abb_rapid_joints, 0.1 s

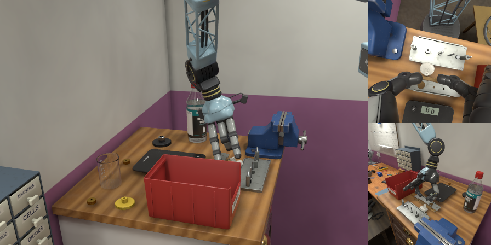R joints -2 67 -40 108 -130 -47 30, 493 -270 86, -33 10 -94, 15 99 5, 31, tips 0 -28 158, 30 125 157, 0 26 160, -30 125 157. Torso joints 805. Camera 588 925 643, 5 -93 -36, -100 -3 -5
MoveAbsJ [-2.3,67.5,-39.9,108.1,-130.3,-47.3,29.7], vmax, fine, tool0;
g_MoveTo 30.7;
Set_thumb [0.0,-28.0,158.2];
Set_index [30.3,124.9,156.8];
Set_middle [0.0,26.0,159.6];
Set_ring [-30.3,124.5,156.8];
Set_torso [805.3];

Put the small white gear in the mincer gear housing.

MoveAbsJ [-1.9,69.5,-39.5,106.8,-129.0,-47.1,29.2], vmax, fine, tool0;
g_MoveTo 31.0;
Set_thumb [0.0,-28.3,159.0];
Set_index [30.3,124.7,156.4];
Set_middle [0.0,26.1,159.5];
Set_ring [-30.3,125.1,156.4];
